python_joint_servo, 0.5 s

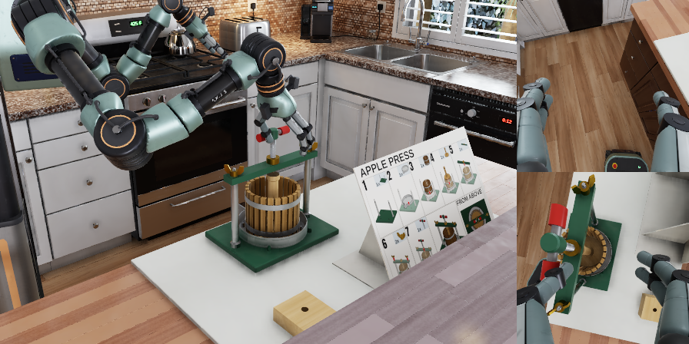R joints 24 47 99 60 -99 68, 548 -410 301, 32 21 -92, 55 -84 0, 81, tips 0 -47 146, 12 51 147, -12 50 147. L joints 26 5 121 4 -104 92, 595 258 366, 68 3 -74, 1 -100 -3, 126, tips 0 75 145, 12 -74 147, -12 -74 147. Torso joints 927. Base. Camera 95 -1455 746, 32 85 -42, 94 -35 0
right.servo_j([0.415, 0.823, 1.731, 1.054, -1.726, 1.181])
right.gripper.move(0.081)
right.move_thumb(0.000, -0.047, 0.146)
right.move_index(0.012, 0.051, 0.147)
right.move_middle(-0.012, 0.050, 0.147)
left.servo_j([0.452, 0.093, 2.113, 0.064, -1.820, 1.600])
left.gripper.move(0.126)
left.move_thumb(0.000, 0.075, 0.145)
left.move_index(0.012, -0.074, 0.147)
left.move_middle(-0.012, -0.074, 0.147)
torso.move(0.927)
base.move(0.000, 0.000, 0.000)

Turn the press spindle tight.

right.servo_j([0.514, 0.584, 1.722, 0.833, -1.850, 1.174])
right.gripper.move(0.087)
right.move_thumb(0.000, -0.054, 0.146)
right.move_index(0.012, 0.050, 0.146)
right.move_middle(-0.012, 0.051, 0.146)
left.servo_j([0.454, 0.089, 2.106, 0.059, -1.816, 1.597])
